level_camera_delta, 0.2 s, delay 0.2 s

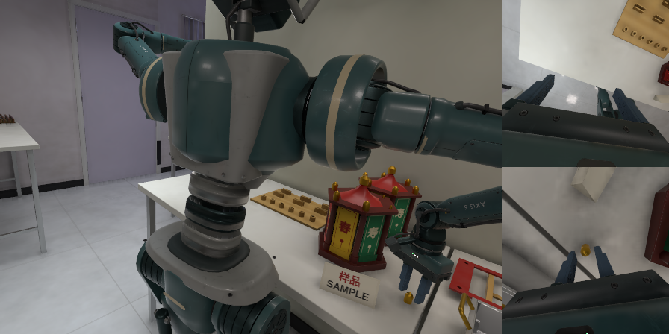R 435 433 536, 0 100 0, -33 0 94, 34. L -134 83 1049, 1 100 0, 81 -1 -58, 110. Base. Camera 463, 2 27 96, 100 -9 0

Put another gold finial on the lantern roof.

R500508500500500500466 L500500500 B500500500
